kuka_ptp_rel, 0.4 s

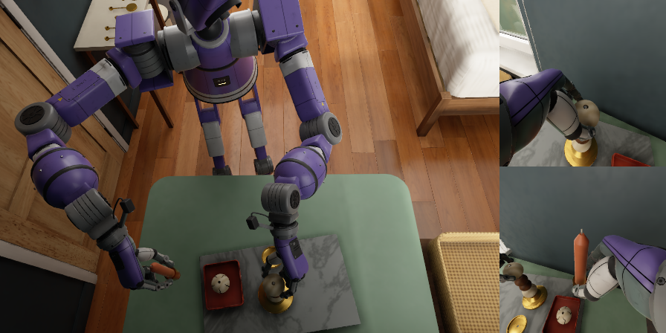R joints 119 59 -90 91 -93 44 -124, 630 -208 1076, 9 56 -82, 99 -16 -1, 12, tips 16 28 124, 16 65 125, 7 45 62, -11 43 56. L joints 80 13 -42 82 18 -75 83, 693 25 994, 30 -50 -82, -86 -52 0, 30, tips 15 -15 124, 15 -75 125, 6 -45 63, -10 -42 56. Torso joints 435. Base. Camera 813 16 1828, -48 1 -88, 19 98 -9

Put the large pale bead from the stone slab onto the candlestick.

R: GRIP(0.0)
L: PTP_REL {A1 -1.04, A2 -0.01, A3 -0.15, A4 -0.37, A5 -0.66, A6 1.21, A7 0.13}
L: GRIP(15.0)
